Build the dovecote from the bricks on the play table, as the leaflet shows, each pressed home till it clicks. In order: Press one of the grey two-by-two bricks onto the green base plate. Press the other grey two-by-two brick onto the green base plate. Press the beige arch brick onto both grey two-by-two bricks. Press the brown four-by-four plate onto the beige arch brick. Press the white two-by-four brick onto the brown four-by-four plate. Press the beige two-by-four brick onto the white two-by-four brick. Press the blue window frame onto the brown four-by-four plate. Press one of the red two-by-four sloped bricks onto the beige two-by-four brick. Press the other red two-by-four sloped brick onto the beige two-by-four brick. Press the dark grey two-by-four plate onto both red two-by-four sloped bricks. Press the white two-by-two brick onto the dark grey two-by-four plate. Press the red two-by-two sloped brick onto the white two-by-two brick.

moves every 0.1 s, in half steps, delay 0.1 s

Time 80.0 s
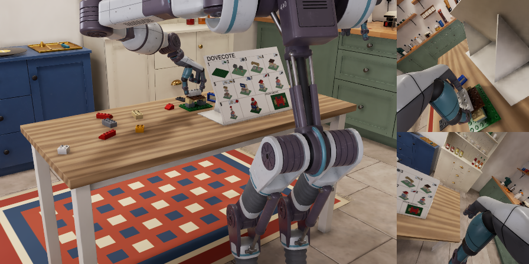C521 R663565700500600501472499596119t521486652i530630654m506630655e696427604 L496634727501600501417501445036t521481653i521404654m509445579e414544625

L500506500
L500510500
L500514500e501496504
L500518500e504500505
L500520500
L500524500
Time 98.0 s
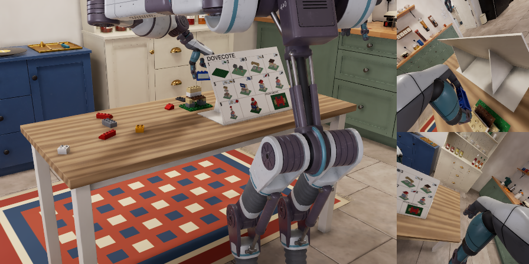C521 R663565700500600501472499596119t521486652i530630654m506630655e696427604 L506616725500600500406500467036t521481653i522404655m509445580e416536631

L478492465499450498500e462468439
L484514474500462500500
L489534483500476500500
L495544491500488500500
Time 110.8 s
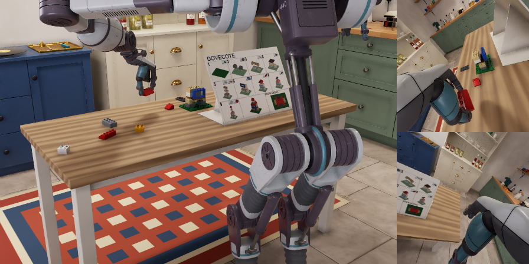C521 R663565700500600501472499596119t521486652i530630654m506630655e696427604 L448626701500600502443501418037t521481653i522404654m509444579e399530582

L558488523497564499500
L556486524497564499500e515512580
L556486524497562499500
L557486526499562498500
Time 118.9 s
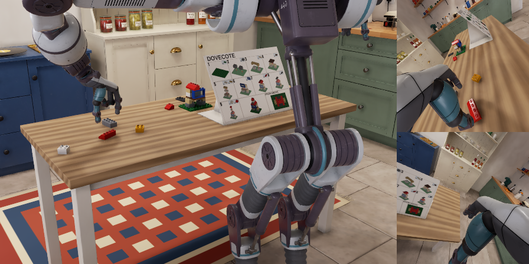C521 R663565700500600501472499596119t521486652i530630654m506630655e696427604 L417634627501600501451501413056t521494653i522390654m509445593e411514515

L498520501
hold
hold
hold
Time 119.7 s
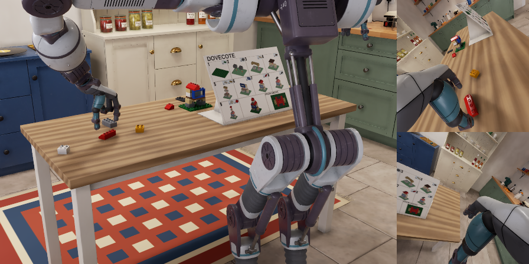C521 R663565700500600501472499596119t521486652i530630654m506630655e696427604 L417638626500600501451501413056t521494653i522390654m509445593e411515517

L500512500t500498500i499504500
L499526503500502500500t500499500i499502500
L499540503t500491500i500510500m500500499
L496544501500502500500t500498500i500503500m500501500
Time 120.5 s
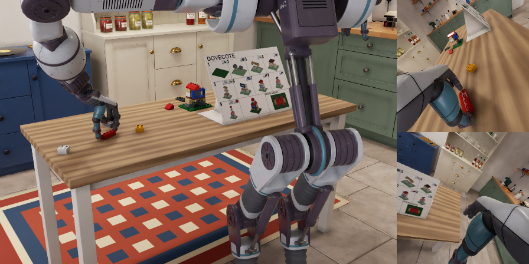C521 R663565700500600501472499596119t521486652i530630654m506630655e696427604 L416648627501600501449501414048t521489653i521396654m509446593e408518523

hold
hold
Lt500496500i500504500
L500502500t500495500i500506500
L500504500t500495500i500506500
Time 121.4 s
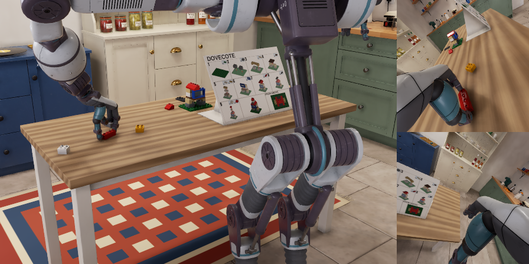C521 R663565700500600501472499596119t521486652i530630654m506630655e696427604 L416648627501600501449501414040t521484653i521403654m509446593e408518523

L504458505500502500500t501476497i503523497m500501496
L522442526500514500500t502468494i504531494
L545436551500530500500m500500496
L568446579500544500500t503466493i505532493m500500496
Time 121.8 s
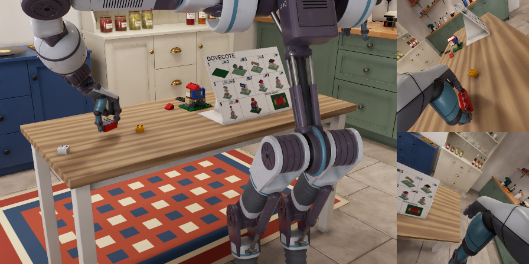C521 R663565700500600501472499596119t521486652i530630654m506630655e696427604 L421638631501600501441501419036t521482653i521405655m509446589e408516522

L578462594500552500500m500500496
L586472602499556498500i505532492m500500496
L586472602499558498500
L586472602499558498500m500500496
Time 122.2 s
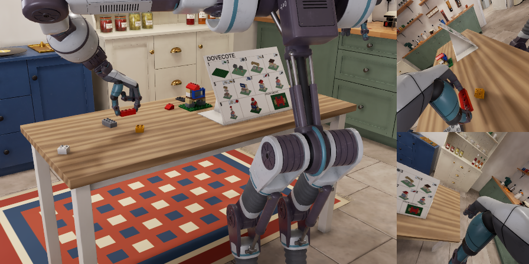C521 R662565700500600501472499596119t521486652i530630654m506630655e696427604 L437631651501600501415501447036t521482653i522405655m509446584e401523542

L587470602500556500500
L587472600500556500500m500499497e487524652
L587472600500556500500e496518660
L586470602500556500500
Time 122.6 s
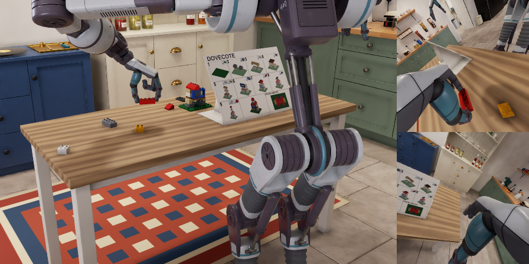C521 R663565700500600501472499596119t521486652i530630654m506630655e696427604 L454625671501600501401501484037t521482653i522405655m509445580e398528572

L589472599497556499500m500499498
L587472600500558500500
L587472600500558500500e544512667
L587470600500556500500e554502668
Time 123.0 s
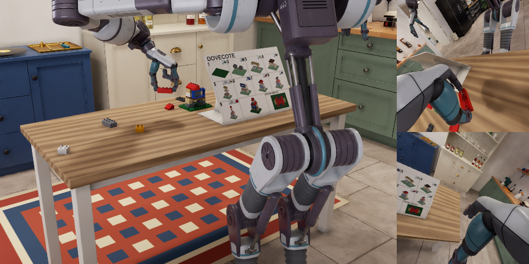C521 R662565700500600501472499596119t521486652i530630654m506630655e696427604 L471619691502600500403502524037t521482653i522405655m509444578e404532605

L587470602500556500500e569502666
L587474600501556502500e579502658
L587470600501556502500e591498652
L582474593501552502500e597496639
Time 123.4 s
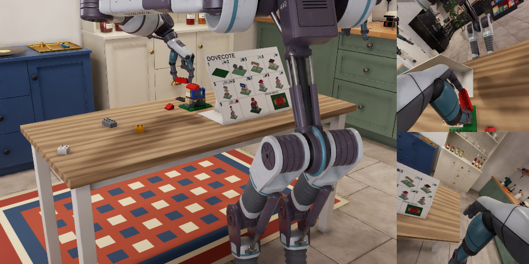C521 R663565700500600501472499596119t521486652i530630654m506630655e696427604 L491613714501600499423502564037t521482653i522405655m509444578e419532637

L575480585500548500500e596496620
L556504564500536500500t505467493
L537530542501526502500
L517540522
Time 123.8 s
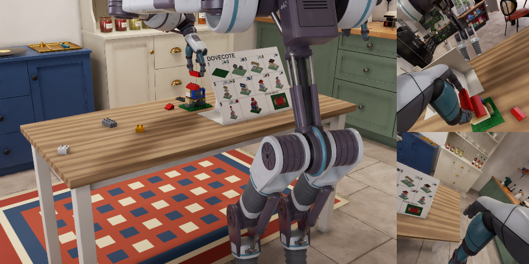C521 R663566701500600501472499596119t521486652i530630654m506630655e696427604 L501614725501600498439502579037t523482653i522405655m509444578e436534657

L505534507
L497520499
L499506498
hold
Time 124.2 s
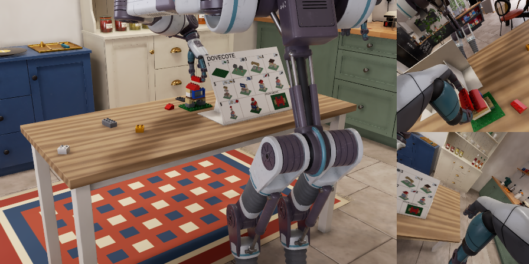C521 R662565700500600501472499596119t521486652i530630654m506630655e696427604 L501618726501600499440501580037t524482653i522405655m509444578e437536658

Lt502467493
hold
hold
hold
L503510501502502499500
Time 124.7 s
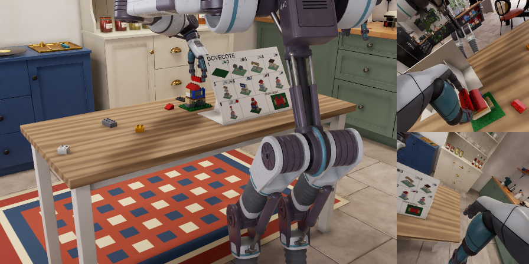C521 R663565700500600501472499596119t521486652i530630654m506630655e696427604 L501618726501600499440501580037t523482653i522405655m509444578e437536658

L505520502503502501500
L503528503e508506505
L501526502
L498520501
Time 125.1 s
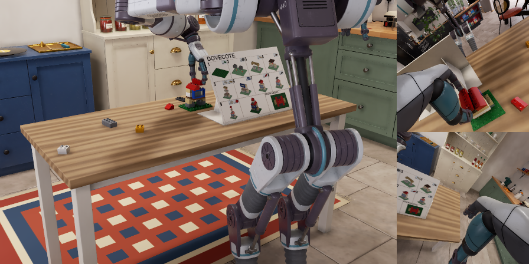C521 R663565700500600501472499596119t521486652i530630654m506630655e696427604 L502623727500600500441500581037t523482653i522405655m509444578e439537659

L497516497
L497508499t501467493
L497506499
L500504500
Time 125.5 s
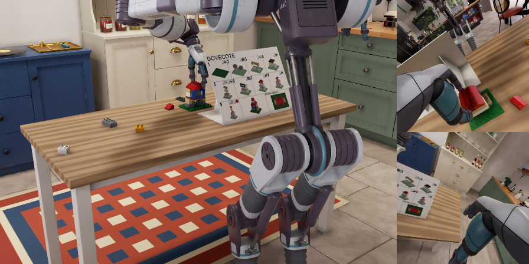C521 R663565700500600501472499596119t521486652i530630654m506630655e696427604 L502625726500600500441500581037t523482653i522405655m509444578e439539658

hold
L500504500
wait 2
L500500500
L500498500
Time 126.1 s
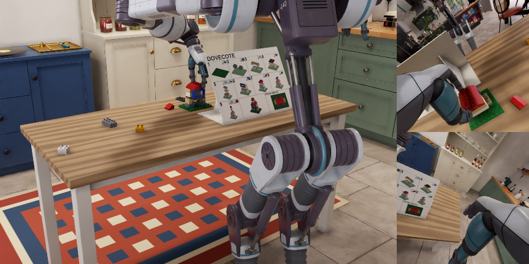C521 R663565700500600501472499596119t521486652i530630654m506630655e696427604 L502625726500600500441500581037t523482653i522405655m509444578e439539658

hold
L499498498499498498500
L499502498
L499504498
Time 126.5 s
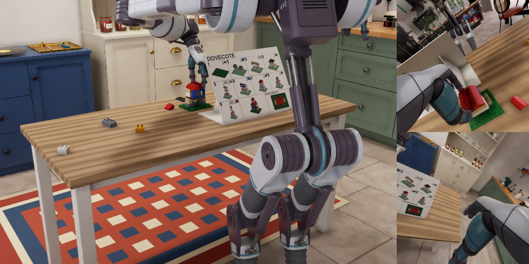C521 R663565700500600501472499596119t521486652i530630654m506630655e696427604 L502625726501600500440501580037t523482653i522405655m509444578e438539658

L500506500
L500506500
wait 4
L497504499
hold
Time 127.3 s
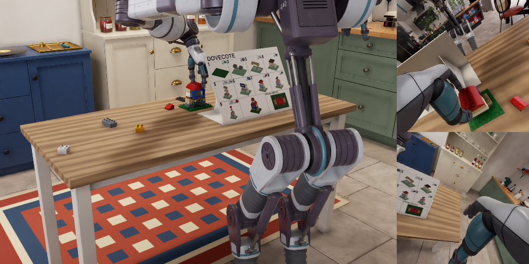C521 R663565700500600501472499596119t521486652i530630654m506630655e696427604 L502625726501600500440501580037t523482653i522405655m509444578e438539658

L500506500500500500500
L501510502
L503514501
L503518501
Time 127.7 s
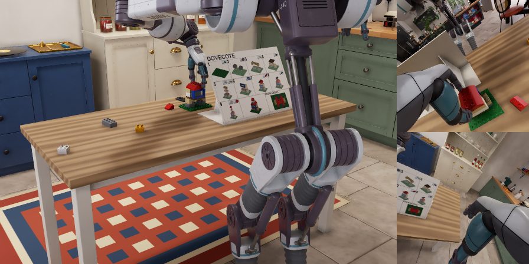C521 R663565700500600501472499596119t521486652i530630654m506630655e696427604 L502626726501600500440500580037t522482653i522405654m509444578e438540658

L501522502498500501500
L500526500
L500528500
L500530500e505508502
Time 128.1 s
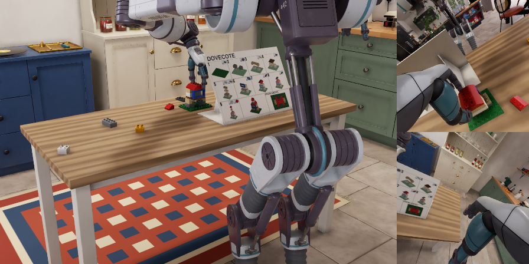C521 R663565700500600501472499596119t521486652i530630654m506630655e696427604 L502626726500600500440500580037t523482653i522405654m509444578e439540658

L500534500
hold
hold
hold
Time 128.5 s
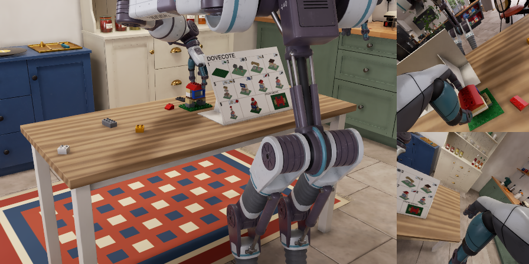C521 R663565700500600501472499596119t521486652i530630654m506630655e696427604 L502627726500600500440500580037t523482653i522405654m509444578e439540658

hold
L501524502t500483498i501516498
L501516502t500501500i500501500
L501510502i500499500
L501502502
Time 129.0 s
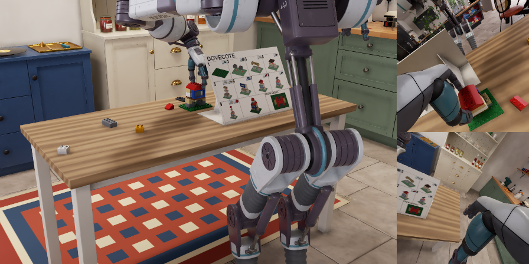C521 R663565700500600501472499596119t521486652i530630654m506630655e696427604 L502628726500600499440501580040t523484653i522403654m509444578e439540658

L500492500t501500500
L499488498t500501500i501500500
L501478497t500504500i501496500m500500501
L500466500t499507500i500490500m500501506e493478498
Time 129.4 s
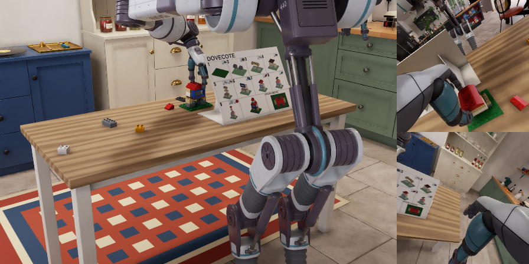C521 R663565700500600501472499596119t521486652i530630654m506630655e696427604 L502624726501600499440501580044t523487653i523400654m509444579e439540658

L500454500t499508500i499490500m500501507e491472499
L499452503t499504500m500500507e493474498
L500466500m500500507e495484498
Lm500500507
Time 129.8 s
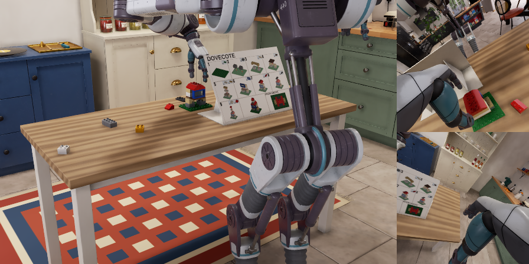C521 R663565700500600501472499596119t521486652i530630654m506630655e696427604 L501616726500600500440500580054t522493653i522392654m509445587e437534658

hold
Lm500500503
hold
Li500499500
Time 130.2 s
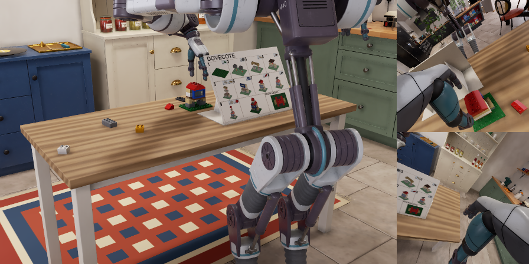C521 R663565700500600501472499596119t521486652i530630654m506630655e696427604 L501616726500600499440501580053t522493653i522392654m509445593e437534658

Lt500505501i500493501
Lt500512501i500489501
Lt500517499i500487500
Lt500515498i500486498
hold
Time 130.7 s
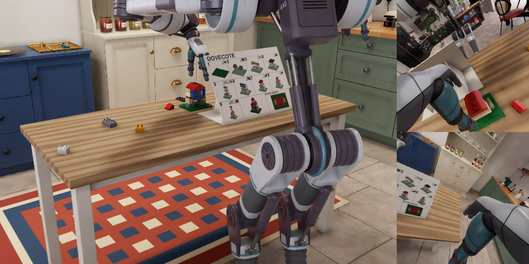C521 R663565700500600501472499596119t521486652i530630654m506630655e696427604 L502616726500600499440501580075t521507653i522378655m509445593e437535658

hold
hold
hold
L489502515500498500500t500497501i500503501
L474504533500496500500t500494502i500506502
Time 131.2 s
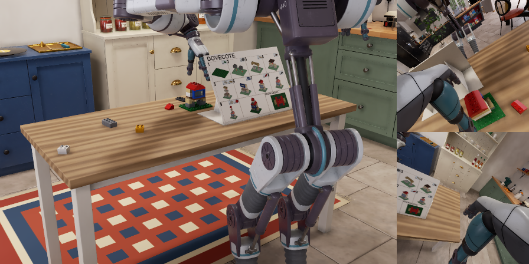C521 R663565700500600501472499596119t521486652i530630654m506630655e696427604 L501616726500600499440501580085t521513652i522371653m509445593e437535658

L453508558500494500500t500491501i500509501
L437512577500492500500t500490501i500510501e537506529
L427524589503490501500t500490500i500510500e549510539
L431542588503490501500t500490500i500509500e564520544
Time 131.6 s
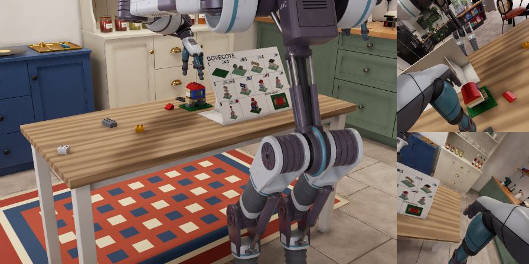C521 R663565700500600501472499596119t521486652i530630654m506630655e696427604 L491618739501600499436502577068t522502654i522383655m509445593e444537664

L448568567t500491500i500510500
L465586543501496504500t500491499i500510496
L482590522t500492496i500509493
L493576509t500493493i500503497
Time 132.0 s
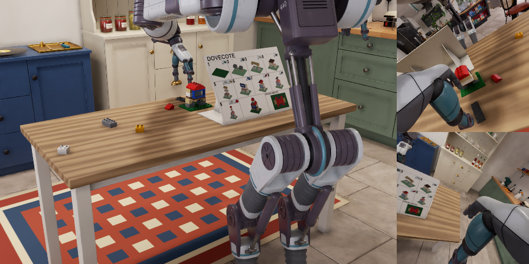C521 R663565700500600501472499596119t521486652i530630654m506630655e696427604 L482632751501600499433502574049t522490653i522397653m509445593e458546671

L497554503t500497497i500501497
L500536500503500501500t500498499i500501500e514512503
L500520500t500501500i500501498
Lt499499498
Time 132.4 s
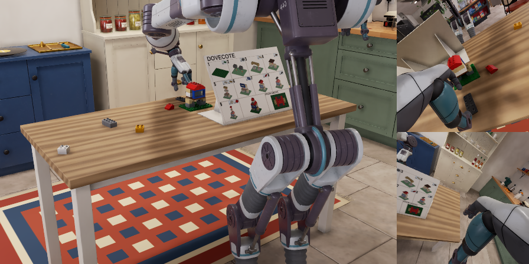C521 R663565700500600501472499596119t521486652i530630654m506630655e696427604 L481642751500600500433500574042t522485649i522400649m509445593e462550672

L500502500t497499498
Lt500499498
Lt501500499
hold
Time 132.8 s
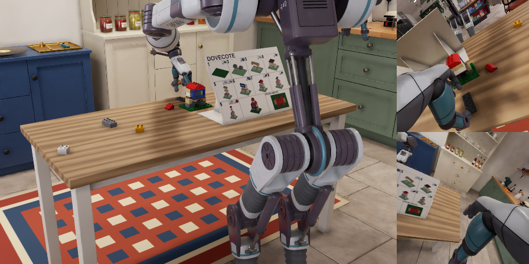C521 R663565700500600501472499596119t521486652i530630654m506630655e696427604 L481643751500600500433500574041t521484646i522400648m509445593e462550672

hold
L500518500
L499538498500502500500
L499546498
L500536500
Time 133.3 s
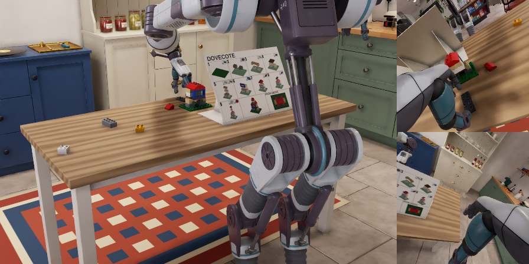C521 R663565700500600501472499596119t521486652i530630654m506630655e696427604 L481648751501600500433500575041t522484646i522400648m509445593e465554673

L500522500
hold
hold
hold
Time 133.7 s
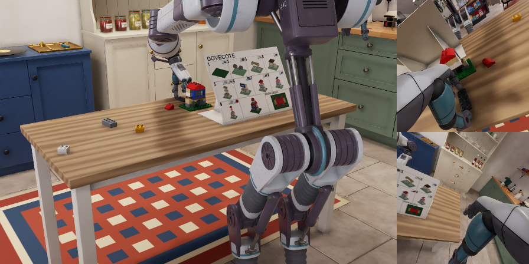C521 R663565700500600501472499596119t521486652i530630654m506630655e696427604 L481651751500600500433500574041t522484646i522400648m509445593e467556673

hold
L500508500t501497494i501504494
L500512500t502495492i502505492
L500512500t502495492i502505492
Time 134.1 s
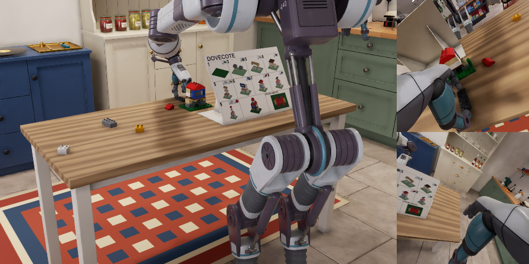C521 R663565700500600501472499596119t521486652i530630654m506630655e696427604 L481652751500600500433500575035t523480640i523404641m509445593e468556673

L498508501t501496493i501504493
Lt500497501i500504501m500500499
Lm500500497
L500498500i500503503
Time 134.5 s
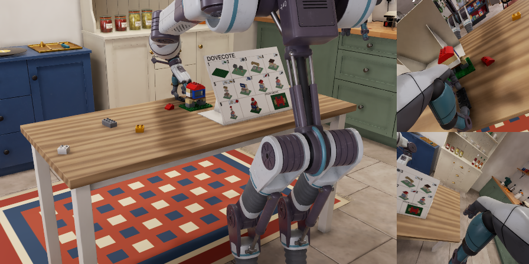C521 R663565700500600501472499596119t521486652i530630654m506630655e696427604 L481652751500600500433500575033t523478639i523405640m509445592e469557673

L500500500m500500497
L500496500
L500486500t500497498i501503498
L500470500
